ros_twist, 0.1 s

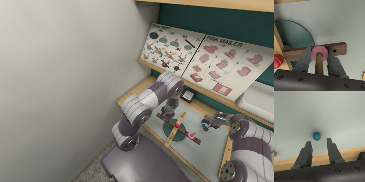R 609 -148 66, 30 1 -95, -1 100 1, 38. L 405 122 89, 0 1 -100, 24 97 1, 43. Base. Camera 0 54 813, 47 46 -75, 70 -72 0

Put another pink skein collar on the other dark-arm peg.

right_twist: {linear: {x: 0.000, y: 0.000, z: 0.000}, angular: {x: 0.00, y: 0.00, z: 0.00}}
right_gripper: {position: 0.038}
left_twist: {linear: {x: 0.000, y: 0.000, z: 0.000}, angular: {x: 0.00, y: 0.00, z: 0.00}}
left_gripper: {position: 0.033}
cmd_vel: {linear: {x: 0.000, y: 0.000}, angular: {z: 0.00}}
